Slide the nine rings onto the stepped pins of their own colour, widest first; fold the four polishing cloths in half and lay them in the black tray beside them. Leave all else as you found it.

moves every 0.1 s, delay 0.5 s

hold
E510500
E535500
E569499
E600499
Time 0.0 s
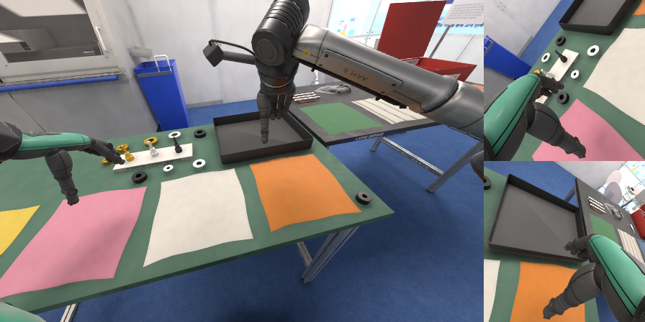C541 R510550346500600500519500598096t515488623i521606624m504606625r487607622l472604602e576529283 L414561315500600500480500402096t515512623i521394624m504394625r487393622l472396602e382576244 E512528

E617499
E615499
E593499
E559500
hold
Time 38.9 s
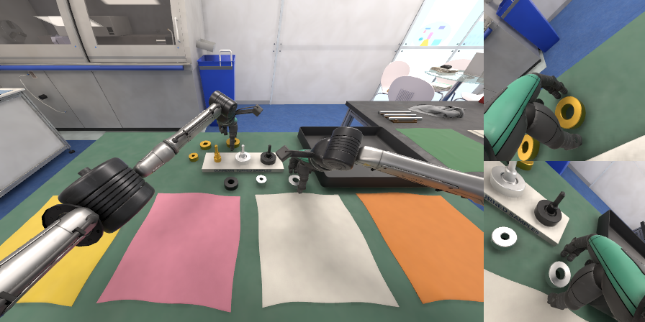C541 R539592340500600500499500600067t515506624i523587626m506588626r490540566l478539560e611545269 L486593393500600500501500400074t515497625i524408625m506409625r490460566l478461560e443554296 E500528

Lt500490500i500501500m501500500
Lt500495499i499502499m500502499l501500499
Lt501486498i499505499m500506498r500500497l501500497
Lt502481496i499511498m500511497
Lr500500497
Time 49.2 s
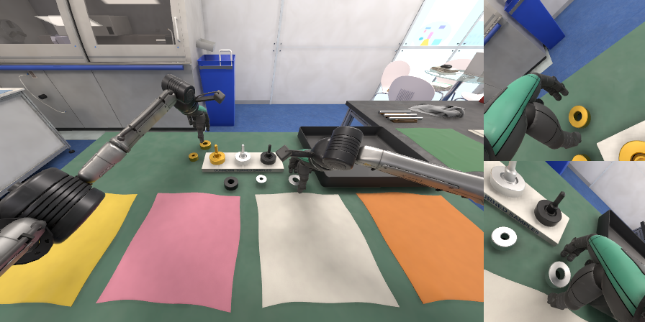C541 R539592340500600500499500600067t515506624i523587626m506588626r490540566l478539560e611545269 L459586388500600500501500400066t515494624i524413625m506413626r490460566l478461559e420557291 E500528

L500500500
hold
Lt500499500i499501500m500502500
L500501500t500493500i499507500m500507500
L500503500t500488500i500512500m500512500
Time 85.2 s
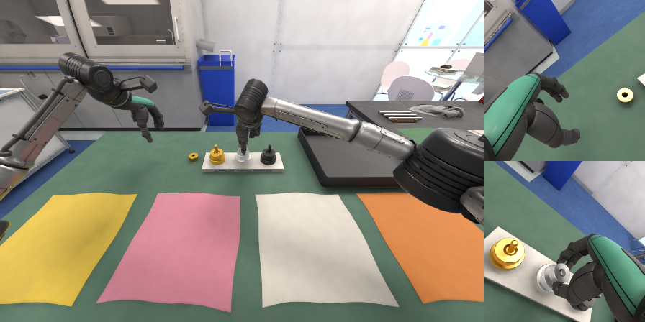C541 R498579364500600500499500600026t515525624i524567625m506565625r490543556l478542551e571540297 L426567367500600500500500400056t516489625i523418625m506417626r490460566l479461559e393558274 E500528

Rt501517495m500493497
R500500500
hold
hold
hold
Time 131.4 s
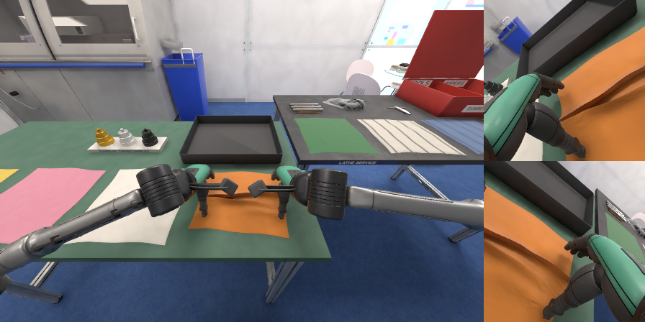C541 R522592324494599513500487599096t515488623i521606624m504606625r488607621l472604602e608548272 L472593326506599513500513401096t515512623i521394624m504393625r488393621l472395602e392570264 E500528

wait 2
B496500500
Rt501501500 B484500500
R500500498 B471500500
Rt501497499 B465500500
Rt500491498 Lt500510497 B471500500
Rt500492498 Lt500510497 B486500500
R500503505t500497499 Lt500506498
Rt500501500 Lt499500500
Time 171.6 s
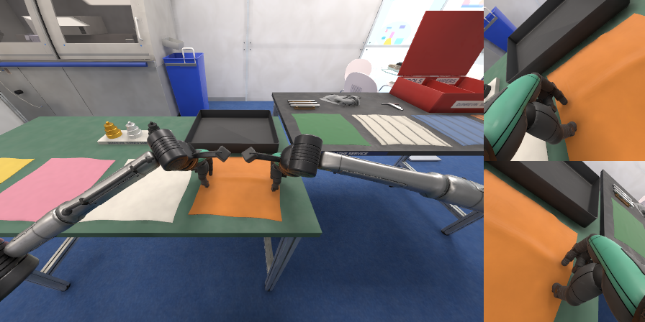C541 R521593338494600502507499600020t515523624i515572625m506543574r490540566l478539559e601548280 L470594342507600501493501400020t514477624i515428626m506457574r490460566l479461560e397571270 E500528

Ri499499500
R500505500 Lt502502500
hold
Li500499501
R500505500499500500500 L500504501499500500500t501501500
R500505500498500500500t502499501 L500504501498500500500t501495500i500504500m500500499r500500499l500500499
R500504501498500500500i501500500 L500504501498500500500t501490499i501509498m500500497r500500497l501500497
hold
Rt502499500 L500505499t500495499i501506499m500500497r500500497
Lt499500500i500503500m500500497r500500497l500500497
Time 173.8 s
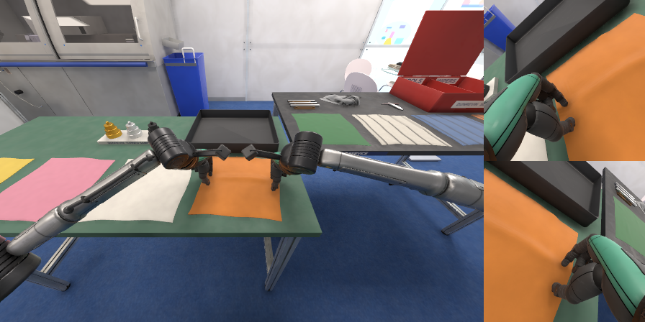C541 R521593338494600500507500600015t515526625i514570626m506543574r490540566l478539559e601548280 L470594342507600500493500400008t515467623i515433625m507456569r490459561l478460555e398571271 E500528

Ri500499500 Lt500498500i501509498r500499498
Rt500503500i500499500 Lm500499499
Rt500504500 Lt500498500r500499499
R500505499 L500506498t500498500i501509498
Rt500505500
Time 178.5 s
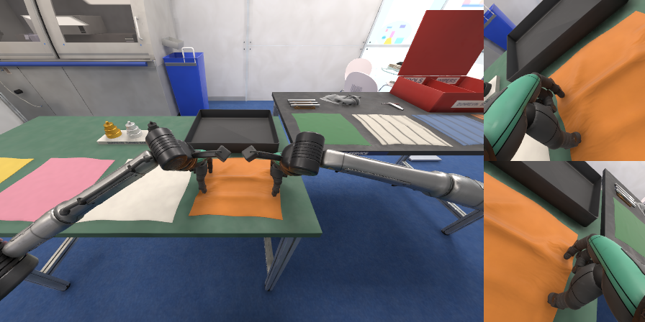C541 R521593337494600500506500600044t515507625i515587626m506544574r490540566l479539559e601548279 L469594340505600499494499400045t515494624i515412625m506456574r490460566l479461559e397571270 E500528

Rt501512500i501488500l501500497
Rm500500497r500500497
Rt500507499i500494499m500500497r500500497l501501498 L500502500500500500500t501499500i500501500
R500502500m500500497l500500498 Lt501495500i501503500
Rm500500497r500501497l500501498 L500503500t501489500i501509500m500500497r500499498l500499498
R500503500r500501499 Lt501484499i501515499r500500497l501500497
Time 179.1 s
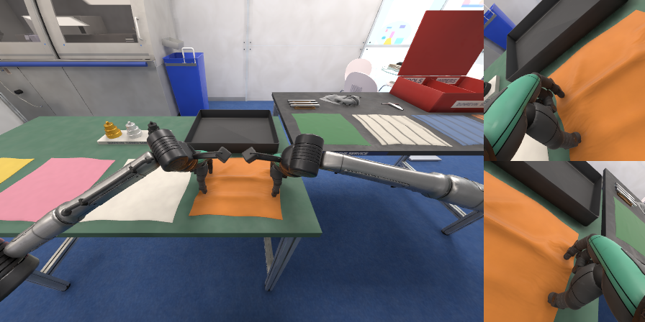C541 R521593337494600500506500600038t515510625i515583626m506544572r490540564l478539557e601548279 L470594340505600499494500400045t515494624i515412625m506456574r490460566l479461559e397571270 E500528

Rt500502500m500500501r500501501l500500501 L500504500t501487500i501512500m500500497
Rt500501500i500499500r500500502 Lm500500497r500500497l501499497
R500504500m500500503r500500502l500499502 Li500505500m500500497r500500497l501500498
Rr500499502l500499502 Lt500495500i500504500m500500497l500500498
Rm500500502 Lt500496500i500503500m500500497r500499498l500499498
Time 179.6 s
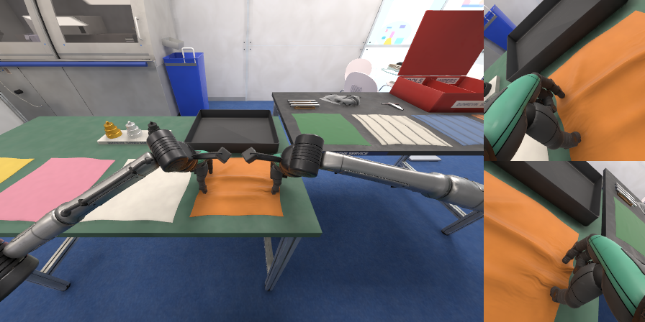C541 R521593337494600500506500600029t515516624i515576625m506544568r490541560l479540554e601548279 L470594340505600500494500400042t515492624i515414626m506456573r490460565l479461558e397571270 E500528

Ri500500501m500500502r500500502l501500502 Lt500497500m500500499l500499500
Lm500500501r500499501
Rr500500501 Lt500498500i500502500m500500503r500500502l500501502
Ri500499500m500500501 Lr500500503l500501502
Lm500500503l500501502
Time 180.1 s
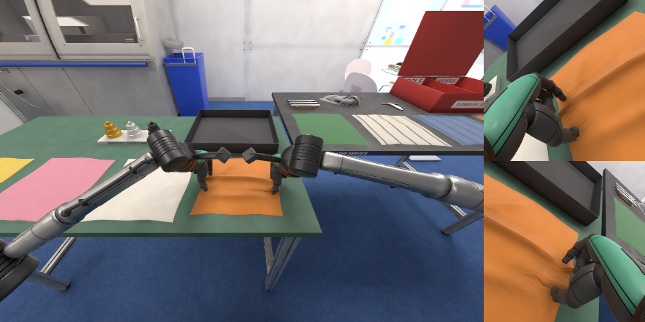C541 R520593337494600500506500600029t515516624i515577625m506544571r490540563l478539557e601548279 L470594340505600500494500400032t515485625i515420626m506456567r490459560l479460554e397571270 E500528

Li500501500r500500502l500500502
Rr500500501 Lt500499500m500500502
hold
L499504500r500500501
Lm500500501l500500501
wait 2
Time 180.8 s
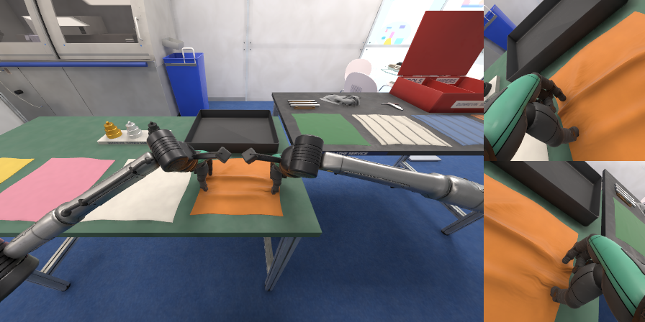C541 R520593337494600501506500600029t515516624i515576625m506544573r490540565l479539558e601548279 L470594340505600500494500400032t515485625i515420626m506456572r490459564l478460558e397571270 E500528

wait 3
Rt501507500i501493499 Lt500493499i500507499
Rt501520497i502482496m500500498r500500498l500500499 Lt501481497i501519497m500500498r500500499l501500499
Rt503532492i504470491m500500497r500500497l500500497 Lt502468492i503532492m500500497r500500497l501500498
Rt503538488i504468488 L500504501t503462488i504535488
R501503502501500500500t503528490i503479492m500500497r500500497 Lt503470489i504525490m500500497r500500497l501500498
R500502501t501513496i501491498m500500497r500500497l501501498 L500502501t501485495i502511496m500500497r500500497l500500498
R500503500t500506499i498497500l501501498 L500503500t500493499i501505500m500500497l500500498
R500504500t500502500i496501501m500500497r500500497l500501498 Lt499498501i499501501m500500497r499500497l500500498
Rt500500501i497502502m500500497l500500498 Lt499501501i499499501m500500497l500499498
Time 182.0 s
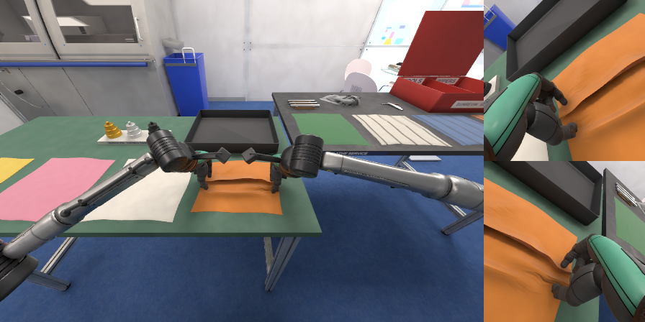C541 R521594337494600500506501600000t516536621i518555620m506544570r490540563l479539556e601548279 L469595339505600499494500400002t516466621i517442621m506456570r490459563l479460557e397571270 E500528

Rt501499501i499504502r500501497l500500498 L499504501t499502502i499498502m500500497r500499497l500499498
Rt501499501i499505502m500501498r499501499l500501499 Lt499503502i499497502m500499498
Rt500498501i499505502m500501500r499502500l500501500 Lt499504502i499496502m500499500r500498500
Ri499504502m500500502r499501502l500500502 Lm500500502r500500502l500500501
R500505501t499496502i499503502m500499504r500500503l500499503 Lm500501504r500500503l500500502
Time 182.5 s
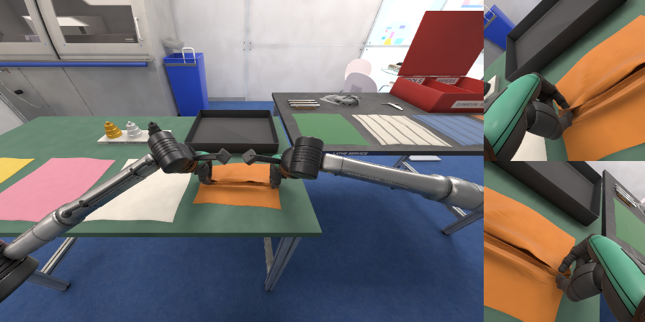C541 R520594337493600501506499600000t515537622i517554622m506544566r491540559l479541553e601548279 L470595340506600500494500400000t517461621i517444622m506456566r490459559l479460554e397572270 E500528

Rm500499505r500499503l500499503 Lt499505502i499495502m500501505r500501504l501501503
Rt500503500i500497499r500499503l501499503 Lt499499500i500501500l501501503
R501504500t501513496i502488495m500500501r500500501l501500501 L499504501t500490497i501510497m500500501r500500501l501500501
Rt503522491i504479490m500501498r500501498l500501498 Lt501480492i503519492m500499498r500499498l500499498
R500503501t502523490i504479490m500500497l500500498 Lt502479491i504520491m500500497
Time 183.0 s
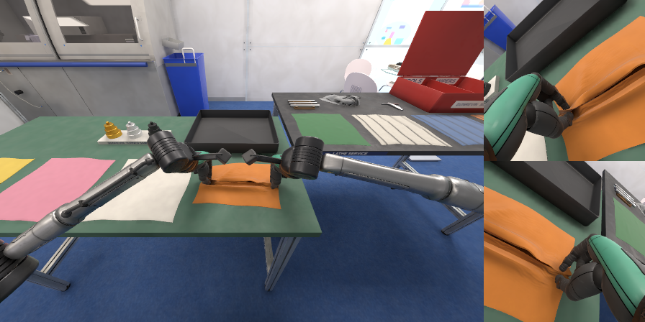C541 R520594337494600501506499600000t516536622i516557624m506544566r490542559l478541554e601548279 L470595340506600500494500400000t517461622i517444623m506456566r490458559l478459553e397571270 E500528

Rm500500497l500500498 Li503520490m500500497r500500497
Ri504480491m500500497r500501497l500501498 L500503500t501478490i502521490m500500497r499499497l500499498
Rl500501498
Ri504479490m500501498l500501498 Lm500499498l500499498
Rt502523490i504479490m500501498r500501498 Lt502478490m500499498r500499499
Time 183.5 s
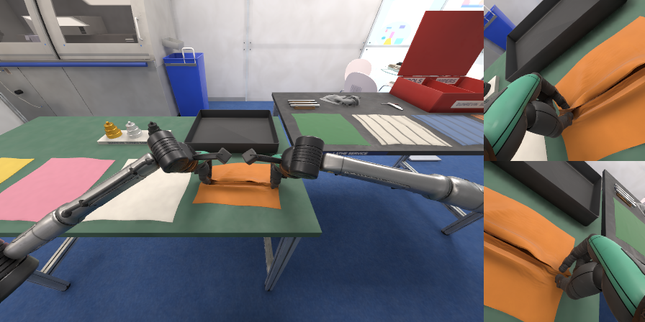C541 R521594337494600501506499600000t516538623i516555623m506544568r490542560l478541555e601548279 L470595340505600500494500400000t517461622i519445624m506456568r490458560l479460554e397571270 E500528

hold
hold
Rt502524490i504478490 Lr500500499
hold
Ri504478489
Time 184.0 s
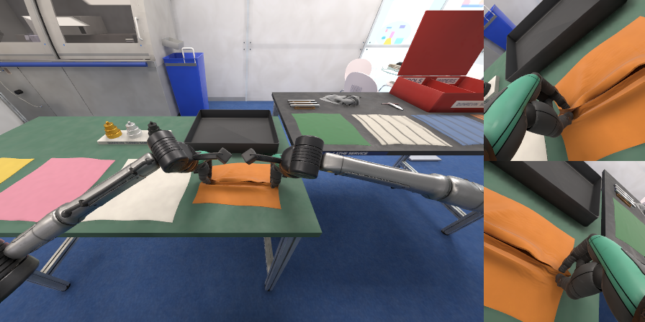C541 R520593337494600501506499600000t516538623i517554624m506545563r490543556l478541551e601548279 L470595340506600500494500400000t516460622i517445624m506455563r490457556l478458551e397571270 E500528

Rt503525489i505477489
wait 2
Rt503526489
Ri505477488
hold
R500503500t503527488 L498502501i504522490
R500501500 L498500501
R500498500 L499496501
R500494500 L499492500t502477490
R500489500 L499487500i504522489
R500485500 L500484499
R500484500 L501484499t502476489
R500487500 L500486500i504523489
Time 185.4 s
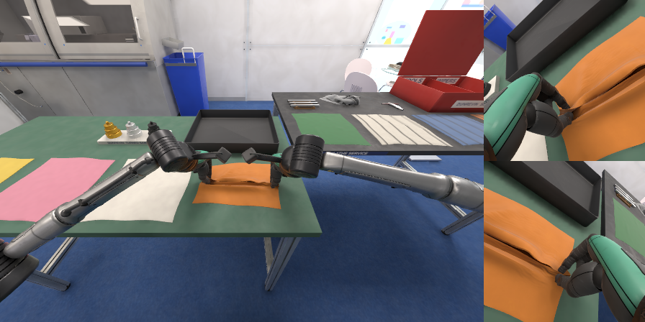C541 R521593336494600501506500600000t516538624i517553624m506545563r490543556l478541551e601548279 L470594339505600499494500400000t516461623i516445624m506455563r490457556l478458551e397571270 E500528

R500491500 L500490500
R500494500 L500494500
R500496500 L500496500
hold
hold
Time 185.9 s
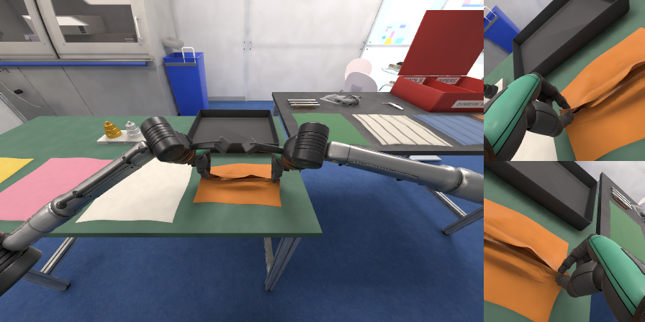C541 R521586336494600501506500600000t516539624i516554624m506545563r490543556l478541551e601545280 L470587339505600499494500400000t516460623i517445624m506455563r490457556l478458551e398569272 E500528

hold
hold
hold
hold
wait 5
R500497500500499500500 L500497500
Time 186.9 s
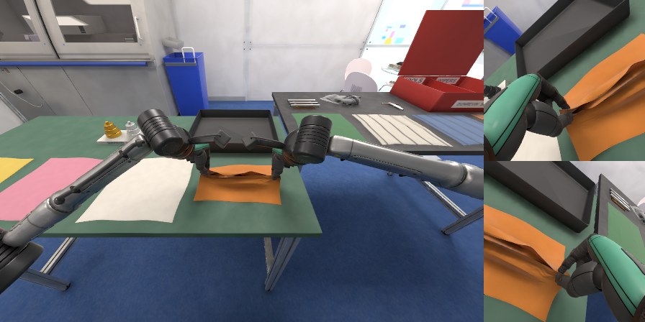C541 R521584337494600501506500600000t516539624i516554624m506545563r490543556l478541551e601545280 L470585339505600499494500400000t516460623i516445624m506455563r490457556l478458551e398568273 E500528

R500493501 L500493500
R500488501 L500488499
R500484501500499500500 L499485499500499500500
R501480502500498500500 L499481500
R501478502500498500500 L500478500500499499500
R500477502500498500500 L500477499
R500476503500498500500 L499476499500499500500
R500476502 L499477500
R500476502499498500500 L500477500500499500500e503488508
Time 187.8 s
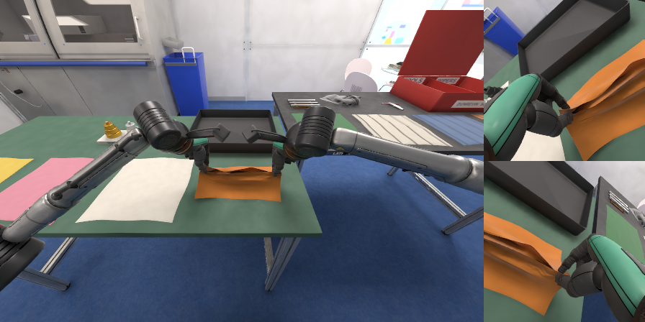C541 R521579337494600501504500600000t516539624i516554624m506545563r490543556l478541551e601542280 L469579339505600500495500400000t516460623i516445624m506455563r490457556l478458551e399566275 E500528

R501477502 L499477500
R501477502500498500500 L499477499500499500500
R500480502 L500481499
R500484502500499500500 L500484500500499500500
R500489501500499500500 L500489500e500492504
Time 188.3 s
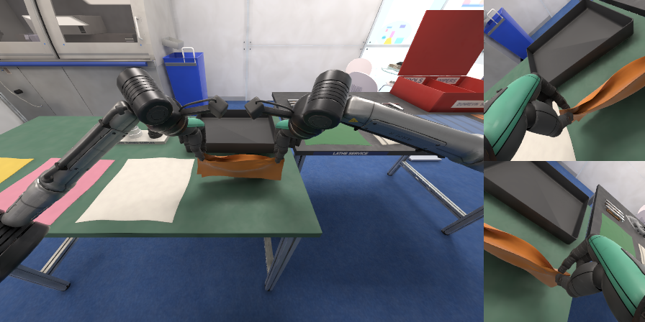C541 R521566338494600500501500600000t516539624i516554624m506545563r490543556l478541551e600537281 L469567339506600500496500400000t516460623i516445624m506455563r490457556l478458551e401561279 E500528

R500492500 L500493500e497491502
R500496500 L499496500
hold
hold
hold
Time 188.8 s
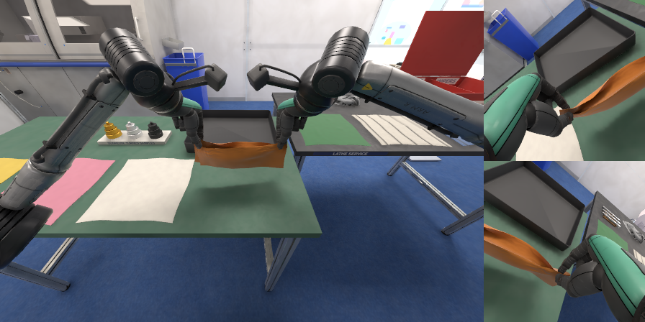C541 R521557340494600500498500600000t516539624i516554624m506545563r490543556l478541551e599534283 L469557340506600500498500400000t516460623i516445624m506455563r490457556l478458551e403557283 E500528

hold
L500500499
hold
hold
hold
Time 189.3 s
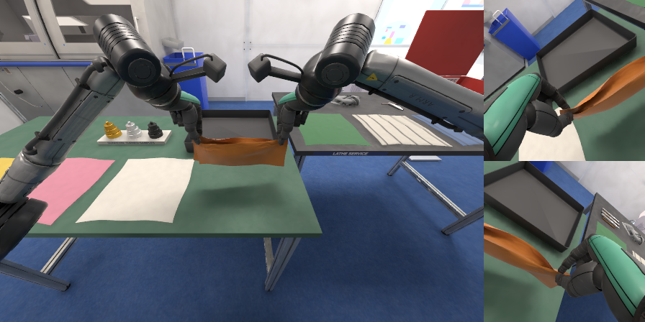C541 R521555340494600500498500600000t516539624i516554624m506545563r490543556l478541551e599533283 L469556340506600500498500400000t516460623i516445624m506455563r490457556l478458551e402555283 E500528

hold
hold
hold
hold
hold
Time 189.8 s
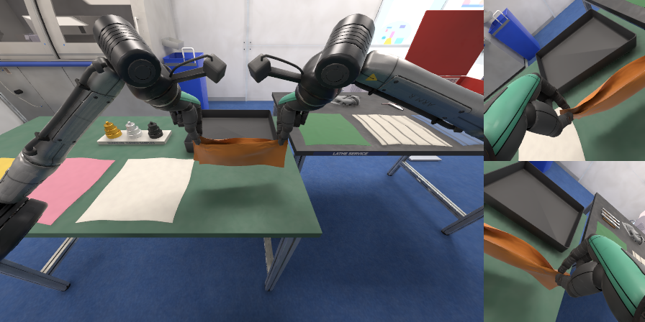C541 R521555340494600500498500600000t516539624i516554624m506545563r490543556l478541551e599533283 L469556339506600500498500400000t516460623i516445624m506455563r490457556l478458551e402555283 E500528

hold
B498500500
B490500500
B477500500
B463501500
B451501500
L500497495 B444501500
B441500500
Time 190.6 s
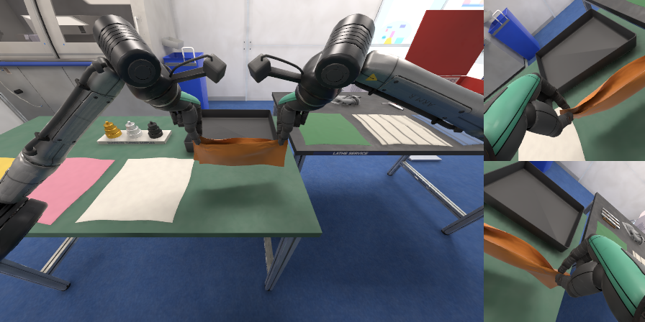C541 R521555339494600499498501600000t516539624i516554624m506545563r490543556l478541551e599533281 L469556339506600499498500400000t516460623i516445624m506455563r490457556l478458551e402555282 E500528

B442501500
B447501500
B456501499
B468500500
B483500500
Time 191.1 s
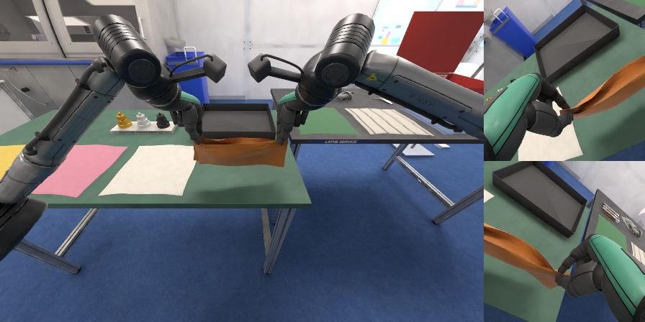C541 R521555340494600500498500600000t516539624i516554624m506545563r490543556l478541551e599533286 L469556339506600500498500400000t516460623i516445624m506455563r490457556l478458551e402555286 E500528

hold
hold
hold
hold
hold
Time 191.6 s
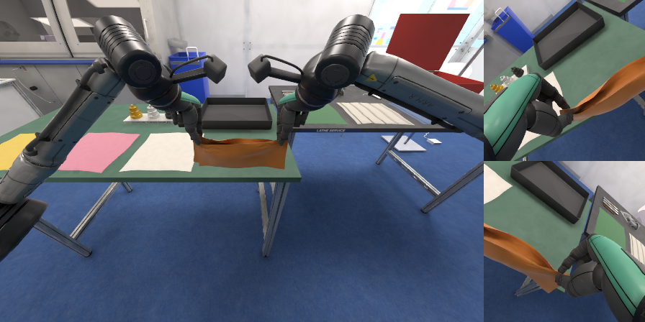C541 R521555340494600501498499600000t516539624i516554624m506545563r490543556l478541551e599534284 L469555340506600501498501400000t516460623i516445624m506455563r490457556l478458551e402555284 E500528

hold
hold
hold
hold
hold
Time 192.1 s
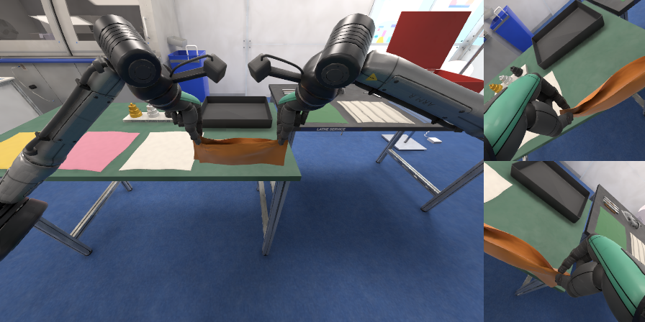C541 R521555340494600500498500600000t516539624i516553624m506545563r490543556l478541551e599533283 L469556340506600500498500400000t516460623i516445624m506455563r490457556l478458551e402555283 E500528

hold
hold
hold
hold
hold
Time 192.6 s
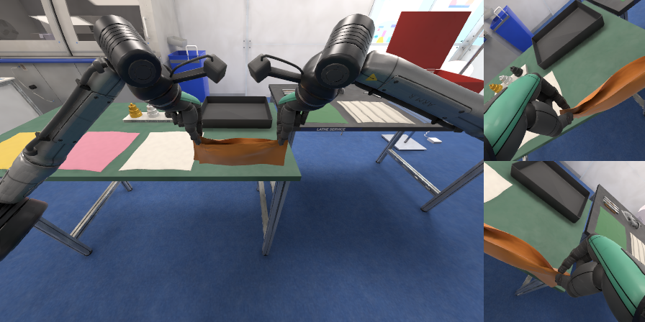C541 R521555340494600500498500600000t516539624i516553624m506545563r490543556l478541551e599533283 L469556339506600500498500400000t516460623i516445624m506455563r490457556l478458551e402555283 E500528

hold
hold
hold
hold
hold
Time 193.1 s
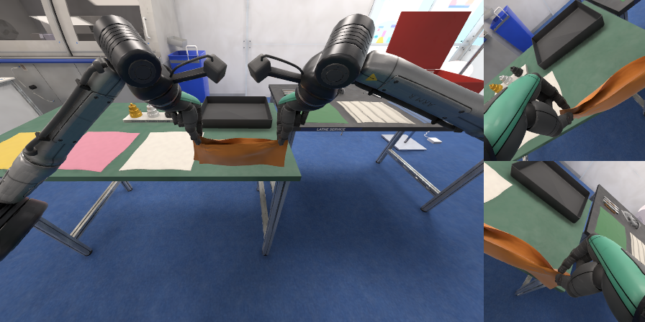C541 R521555340494600500498500600000t516539624i516553624m506545563r490543556l478541551e599533283 L469556339506600500498500400000t516460623i516445624m506455563r490457556l478458551e402555283 E500528

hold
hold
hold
R500503500 L500503500
R500507500 L500506500
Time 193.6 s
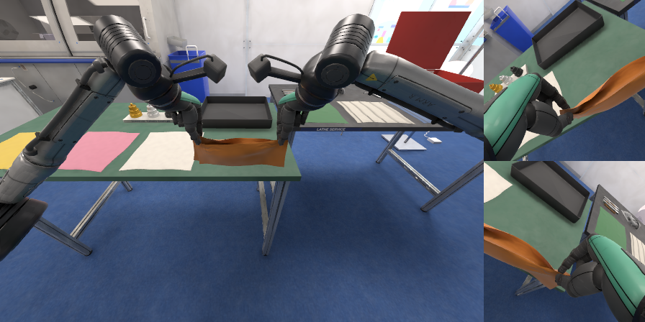C541 R521555340494600500498500600000t516539624i516553624m506545563r490543556l478541551e599533283 L469556339506600500498500400000t516460623i516445624m506455563r490457556l478458551e402555283 E500528

R500512500 L500511500500499500500
R500515500500499500500 L500515500
R500519500 L500518500
R500522501500499500500 L500521500500499500500
R500524501500499500500 L500522500
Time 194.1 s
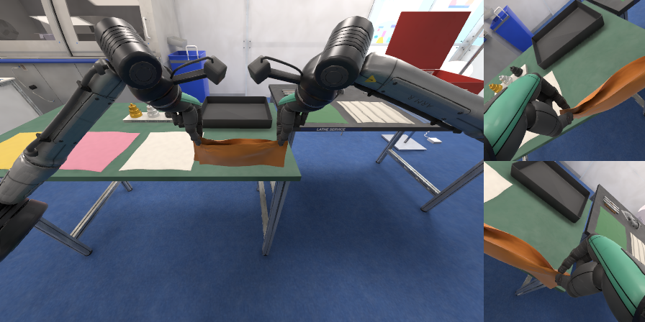C541 R521557340494600500498500600000t516539624i516553624m506545563r490543556l478541551e599534282 L469557340506600500498500400000t516460623i516445624m506455563r490457556l478458551e402556282 E500528

R500524501 L500522500500499500500
R500523500501499500500 L500522500500499500500
R501523501 L500522500500498500500
R501523503500499500500 L500522500
R500523505500499500500 L499522502
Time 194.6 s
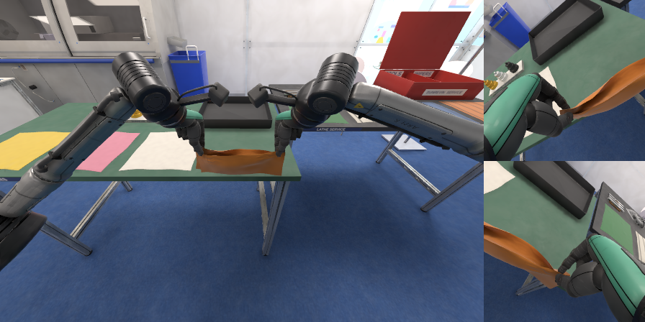C541 R521567340494600499496500600000t516539624i516553624m506545563r490543556l478541551e601538281 L469567340506600500500500400000t516460623i516445624m506455563r490457556l478458551e400561279 E500528

R500522508500498500500 L500521505501499500500
R500519512 L500520508
R500516516500499500500 L500517512500499500500
R500513519 L500516515500499500500
R500509521501499500500 L500513518500498500500
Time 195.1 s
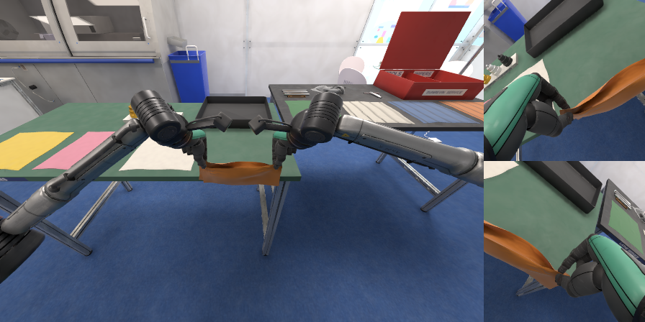C541 R521580342494600500494500600000t516539624i516553624m506545563r490543556l478541551e601543280 L469579340506600500502500400000t516460623i516445624m506455563r490457556l478458551e399565275 E500528

R500507521 L500510518
R500505519500499500500 L501506517e505497506
R500504515 L500504514501499500500
R500503511 L500503510
R500502507 L500501506
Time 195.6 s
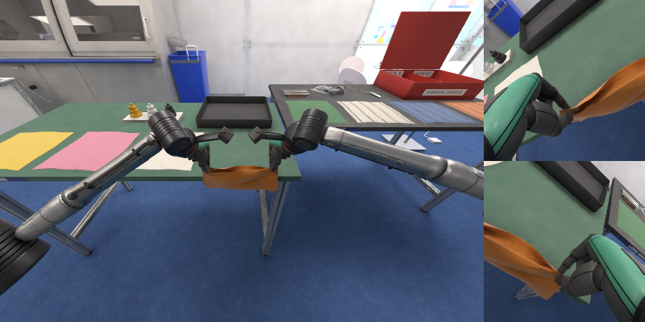C541 R521588351494600500492500600000t516539624i516553624m506545563r490543556l478541551e598546282 L469589347506600500504500400000t516460623i516445624m506455563r490457556l478458551e401568275 E500528

L500500503
hold
hold
hold
hold
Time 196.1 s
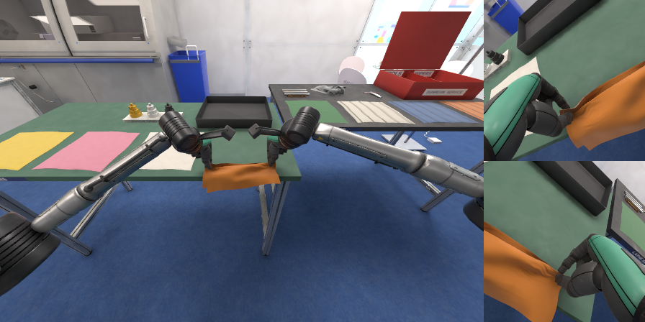C541 R521590358494600499491500600000t516539624i516553624m506545563r490543556l478541551e595547284 L469591354506600500506500400000t516460623i516445624m506455563r490457556l478458551e403568277 E500528

hold
hold
L499500503500501500500
L499501506500502500500
L500501507500502500500
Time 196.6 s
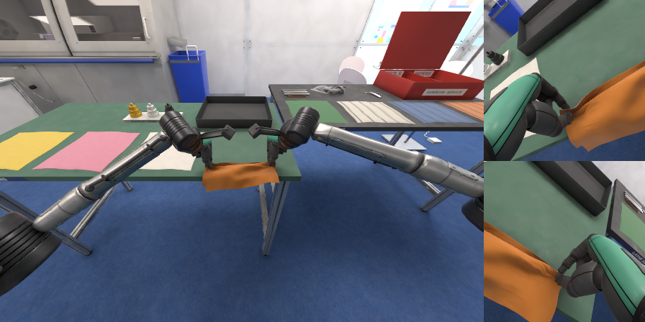C541 R521590358494600499491500600000t516539624i516553624m506545563r490543556l478541551e595547284 L469591354506600501506500400000t516460623i516445624m506455563r490457556l478458551e403568277 E500528

L500500506500502500500
L499500504
hold
hold
hold
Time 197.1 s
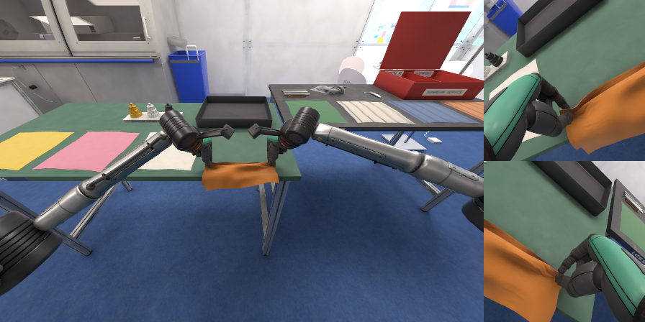C541 R521590358494600499491500600000t516539624i516553624m506545563r490543556l478541551e595547284 L469592356506600500504500400000t516460623i516445624m506455563r490457556l478458551e404567278 E500528

hold
hold
hold
R500499501 L500500501
R500499502t501514494i502488494m500500502r500499501l500500501 L500499502t501488495i502512495m500500502r500501502l500501501
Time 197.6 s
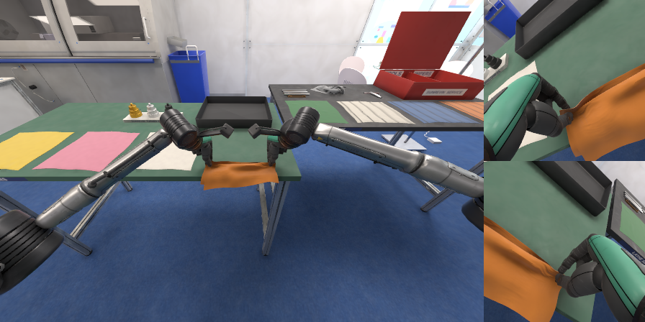C541 R521590358494600499491500600000t516539624i516553624m506545563r490543556l478541551e595547284 L469592357506600500502500400000t516460623i516445624m506455563r490457556l478458551e404567278 E500528

R500498502t499487502i499514502m500498504r500498505l500500503 L500498502t499514502i499487502m500500504r500504504l500500503
R501497502t500466501i498535501m500499509r500499506l500499505 L500497502t499534502i498467502m500502508r500502508l501502504
R501495502t500461501i498539501m500499505r500499505 L500495502t499539501i498464501m500501506r500501505l501502507
R500493502t500472499i500527499m500500503r500500502 L501493502t500528500i500474499r500500503
R499492501m500500504r500500502l500500502 L501492501t500511499m500500505r500500502l500501504
R500491500t499498500i500501500r500500502 L500493500r500500502
R500487500501500500500 L500491499r500500502
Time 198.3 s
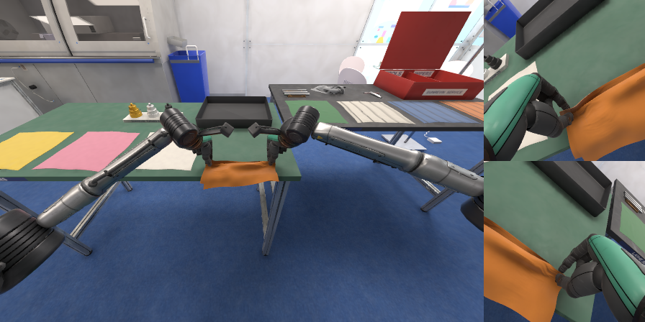C541 R521589359494600499491500600024t515520625i515575626m506543569r490542561l478541555e595547284 L469591358506600500502500400024t515480625i515425627m506457568r490460562l478460554e405567278 E500528

R501483499r500500502l501500501 L500488498r500500502
R502480498501500501500 L500484496504500500500
R503479497r500499501 L500484495508500500500
R503486497501499500500r500499501l500499501 L499489496507500500500
hold
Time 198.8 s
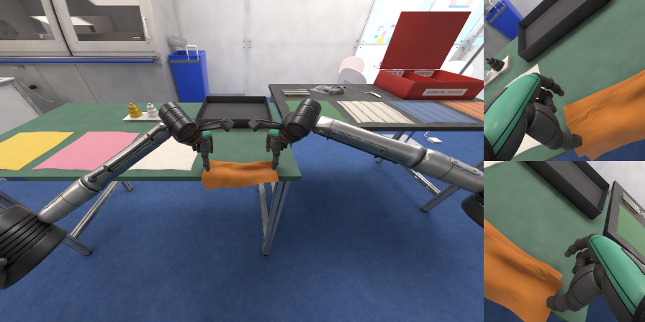C541 R521585360494600500491499600051t515501625i515592625m506543574r490541564l478541558e595545285 L469587358506600500502500400051t515498624i515408625m506457574r490460565l478461559e405566280 E500528

L500500500
R500500500l501499501
R500498499 L500499499
R504491495500501500500 L500494495506501500500
R509485491501501500500 L499489490513501500500
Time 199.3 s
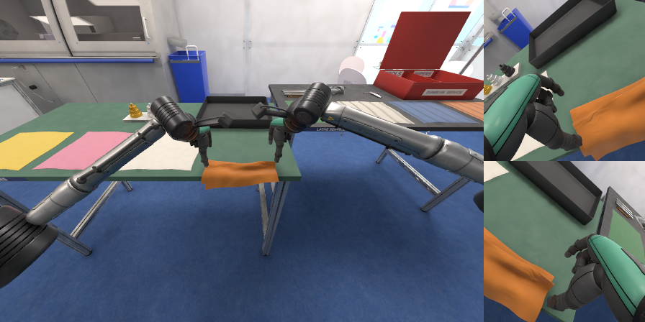C541 R522578359494600502490498599051t515502625i515592626m506543574r490541566l478540559e596543284 L468581357506599509503509400051t515498624i515408625m506457574r490460566l478461560e403565279 E500528

R513485487 L498488485517501500500
R515488484501501500500 L498490482517500500500
R516491484501500500500 L498494481517500500500
R517492484501500500500 L498497480517501500500
R517493484501500500500 L498500479516501500500e481502476
